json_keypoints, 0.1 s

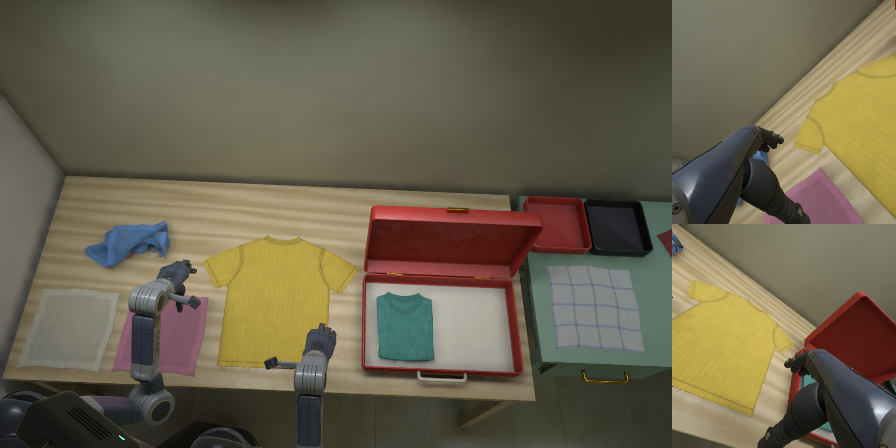R 399 -343 987, 0 0 -100, 100 0 0, 96, tips 15 -12 123, 21 106 124, 4 106 125, -13 107 122, -28 104 102. L 509 46 999, 0 0 -100, -100 0 0, 96, tips 15 12 123, 21 -106 124, 4 -106 125, -13 -107 122, -28 -104 102. Base. Camera 37 -427 2450, 46 6 -89, 17 -99 3
{"right": {"points": [399.6, -342.6, 1107.5, 341.5, -342.5, 987.6, 457.5, -342.5, 987.4], "thumb": [14.9, -12.0, 123.1], "index": [21.1, 105.6, 124.3], "middle": [3.9, 106.3, 125.3], "ring": [-12.6, 106.7, 121.6], "little": [-28.2, 104.3, 102.2]}, "left": {"points": [509.6, 45.6, 1119.2, 451.5, 45.8, 999.2, 567.5, 45.8, 999.1], "thumb": [15.0, 12.0, 123.1], "index": [21.1, -105.7, 124.2], "middle": [4.0, -106.2, 125.3], "ring": [-12.5, -106.9, 121.5], "little": [-28.1, -104.4, 102.2]}, "base": [0.0, 0.0, 0.000]}

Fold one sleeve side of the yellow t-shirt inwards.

{"right": {"points": [400.0, -342.4, 1107.6, 341.8, -342.3, 987.7, 457.8, -342.3, 987.6], "thumb": [14.9, -11.0, 123.1], "index": [21.1, 104.6, 124.3], "middle": [3.9, 105.3, 125.3], "ring": [-12.6, 105.7, 121.6]}, "left": {"points": [510.0, 45.8, 1119.6, 451.8, 46.0, 999.7, 567.8, 46.0, 999.5]}}
